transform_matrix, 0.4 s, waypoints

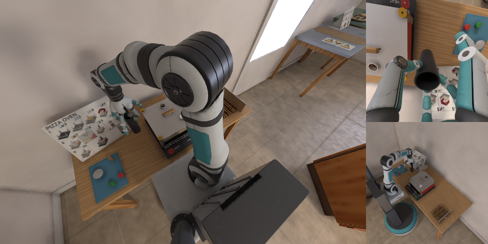R 487 189 311, 0 1 -100, 70 71 0, 45, tips 0 -30 146, 90 -29 145, 18 25 146, -18 25 146, -89 -30 145. Base. Camera 2 150 844, 47 -30 -83, -53 -85 0
matrix: -0.714 0.700 -0.004 0.487 0.700 0.714 0.007 0.189 0.008 0.002 -1.000 0.311; gripper: 0.045; thumb: 0.000 -0.030 0.146; index: 0.090 -0.029 0.145; middle: 0.018 0.025 0.146; ring: -0.018 0.025 0.146; little: -0.089 -0.030 0.145
base: 0.000 0.000 0.000

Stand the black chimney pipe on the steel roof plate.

matrix: -0.713 0.701 -0.001 0.562 0.701 0.713 -0.001 0.047 0.000 -0.001 -1.000 0.363; gripper: 0.031; thumb: 0.000 -0.010 0.136; index: 0.090 -0.030 0.144; middle: 0.007 0.010 0.137; ring: -0.006 0.009 0.138; little: -0.089 -0.029 0.145
